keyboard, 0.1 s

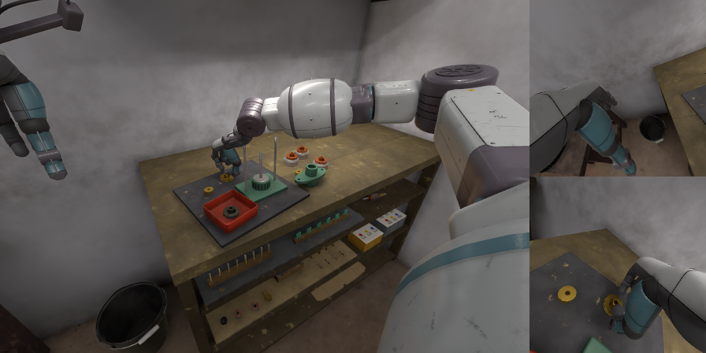R -133 414 691, -2 100 1, -72 -2 70, 13, tips 24 35 133, 26 82 135, 9 54 93. L -361 166 330, 0 100 0, 79 0 -61, 119, tips 22 14 152, 30 -130 154, 6 -130 154. Camera 448, 0 53 85, 100 0 0

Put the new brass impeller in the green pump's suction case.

R> f4 x1
